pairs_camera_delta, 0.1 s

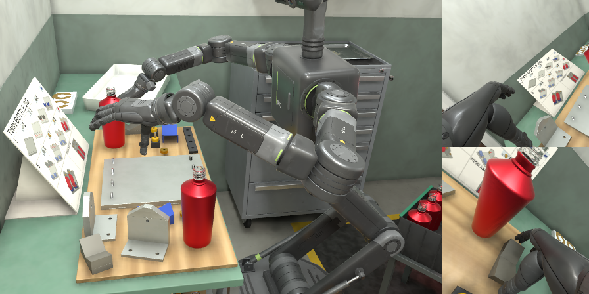R -353 -98 1680, -4 88 46, -98 6 -20, 96, tips 15 -12 123, 24 106 124, 6 106 125, -10 40 66, -22 39 59. L -224 -25 1007, -45 67 58, 84 55 2, 96, tips 15 12 123, 21 -106 124, 4 -106 125, -13 -107 122, -28 -104 102. Base. Camera 762, 5 -89 -46

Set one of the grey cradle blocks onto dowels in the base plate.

R: position x=+0 y=+9 z=+5 thumb thumb_x=+0 thumb_y=+0 thumb_z=+0 index index_x=+0 index_y=+0 index_z=+0 middle middle_x=+0 middle_y=+0 middle_z=-1 ring ring_x=+0 ring_y=+0 ring_z=+0 little little_x=+0 little_y=+0 little_z=+0 | L: position x=+0 y=+0 z=+0 | base forward=+0 left=+0 turn_left=+0.0
